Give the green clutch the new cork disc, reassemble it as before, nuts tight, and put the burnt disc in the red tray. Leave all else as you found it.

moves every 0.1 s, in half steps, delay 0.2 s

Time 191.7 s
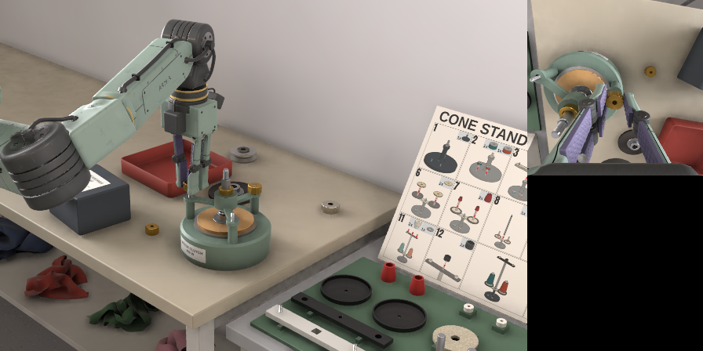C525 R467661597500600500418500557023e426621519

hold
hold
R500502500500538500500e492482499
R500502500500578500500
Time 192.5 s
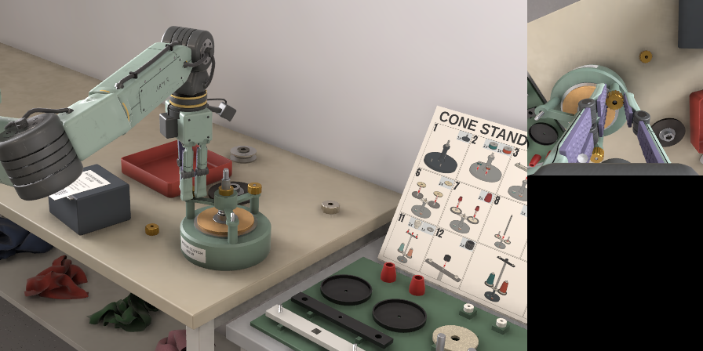C525 R467664597500600500453500588023e424617519

R502502498500618500500e488472503
R502502498500618500500e494488503
R502502498500616500500e502506500
R500502498500616500500
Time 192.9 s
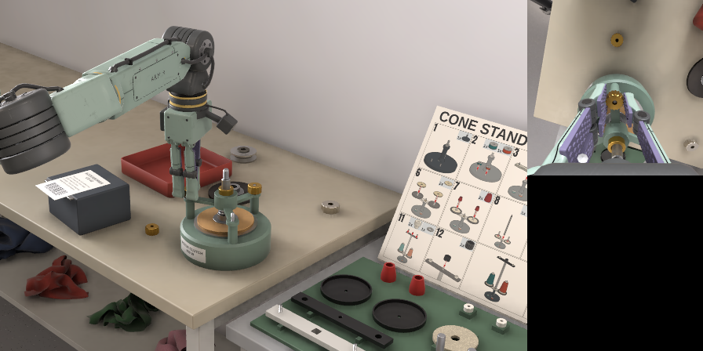C525 R467664597500600500545500589023e420609520

R500502498500618500500e502502500
R500502498500618500500e502502502
R500502498500616500500e502506500
R500502498500616500500e498498500
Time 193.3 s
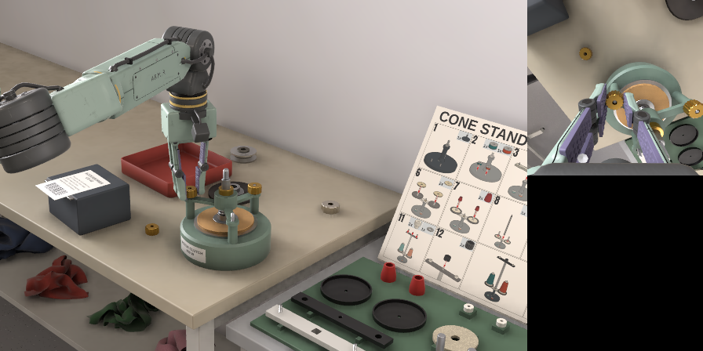C525 R468664597500600500597500524023e420609520

R500502498500614500500e500500500
R500502498500616500500
R500502498500618502500e498498500
R500502498500616500500e504512498
